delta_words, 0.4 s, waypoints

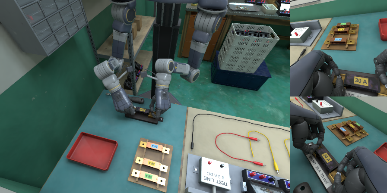R -62 597 416, 36 93 11, 29 0 -96, 0, tips 18 35 106, 19 56 108, 6 45 63, -10 41 57, -22 41 52. L 32 596 389, -36 93 -11, -29 0 96, 0, tips 18 -35 106, 19 -56 108, 7 -45 63, -10 -42 57, -22 -41 51. Base. Camera 633, 0 77 64, 100 0 0

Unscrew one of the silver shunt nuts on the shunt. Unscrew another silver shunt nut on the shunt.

R down 1 tipaway 1 cw 38 open 5t500496500i499503500m500499501r500500501l501499501 L left 1 down 2 away 3 cw 38 open 6t500505501i500495500m500501501r500500501l500500501 B500500500
